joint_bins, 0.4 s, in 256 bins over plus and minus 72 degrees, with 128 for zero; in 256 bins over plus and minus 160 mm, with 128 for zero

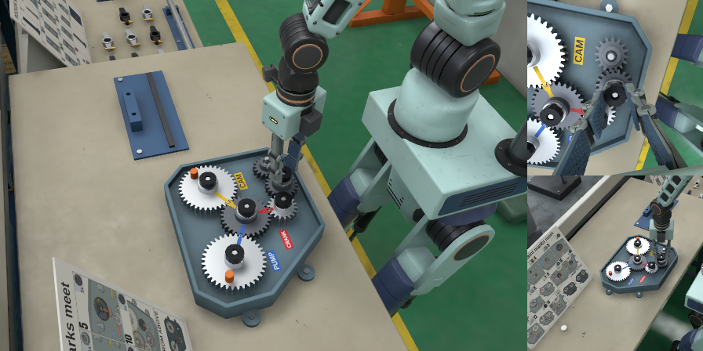R joints -12 9 -19 146 6 26 -127, 298 -32 101, 0 -1 -100, -91 -42 0, 31. Torso joints 405. Base. Camera 605 551 828, -27 -60 -75, -94 34 7

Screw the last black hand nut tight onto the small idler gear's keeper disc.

128 128 128 128 128 128 128 85 128 128 128 128
